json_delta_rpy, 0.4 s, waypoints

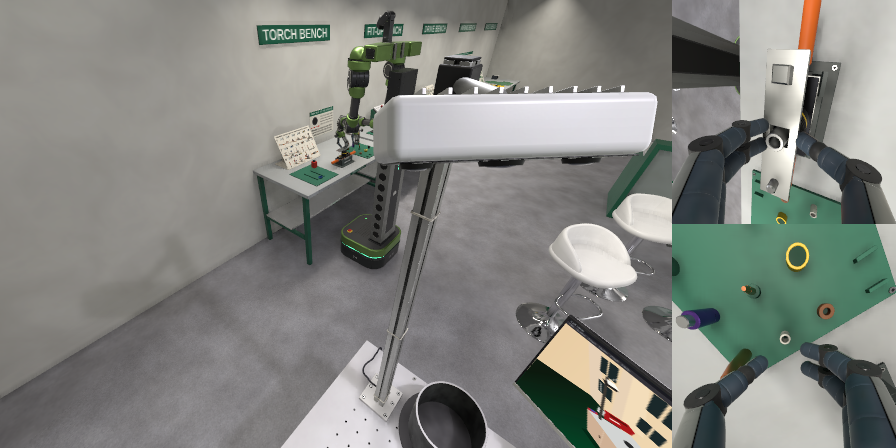R 505 -363 884, 0 0 -100, -88 48 0, 34, tips 0 -26 145, 12 26 146, -12 25 147. L 437 -101 931, -33 1 -94, 95 1 -33, 28, tips 0 21 143, 12 -25 147, -12 -25 146. Base. Camera -1060 1831 1866, 51 -63 -59, -77 -64 1

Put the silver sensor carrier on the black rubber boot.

{"right": {"position": {"x": 0.4, "y": -0.1, "z": -0.1}, "rotation": {"roll": -0.1, "pitch": 0.0, "yaw": 0.0}, "grip": 0.28, "thumb": {"thumb_x": 0.0, "thumb_y": -0.8, "thumb_z": -0.1}, "index": {"index_x": 0.0, "index_y": 0.0, "index_z": 0.3}, "middle": {"middle_x": 0.0, "middle_y": 0.3, "middle_z": 0.1}}, "left": {"position": {"x": -0.5, "y": 0.6, "z": -1.8}, "rotation": {"roll": 0.0, "pitch": 0.2, "yaw": 0.0}, "grip": 0.23, "thumb": {"thumb_x": 0.0, "thumb_y": 1.8, "thumb_z": -0.1}, "index": {"index_x": 0.0, "index_y": -1.3, "index_z": 0.0}, "middle": {"middle_x": 0.0, "middle_y": -1.2, "middle_z": 0.1}}, "base": {"forward": 0.0, "left": 0.1, "turn_left": 0.0}}
